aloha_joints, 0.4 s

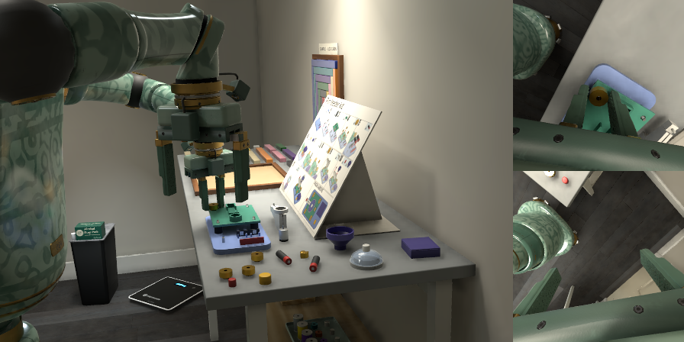R joints 112 43 -94 114 136 -110 43, 444 -173 216, 0 0 -100, 89 -46 0, 110. L joints 74 69 -81 120 104 -98 -160, 405 323 53, 0 1 -100, 88 48 0, 28. Torso joints 288. Base. Camera 533 -935 414, -2 97 -22, 100 1 -5
[1.293, 1.212, -1.422, 2.093, 1.819, -1.708, -2.796, 0.26, 1.955, 0.752, -1.648, 1.987, 2.369, -1.922, 0.752, 1.00, 0.288, 0.000, 0.000, 0.000]

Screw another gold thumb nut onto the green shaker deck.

[1.418, 1.132, -1.468, 2.107, 1.916, -1.794, -2.287, 0.26, 1.955, 0.752, -1.648, 1.987, 2.368, -1.921, 0.752, 1.00, 0.288, 0.000, 0.000, 0.000]
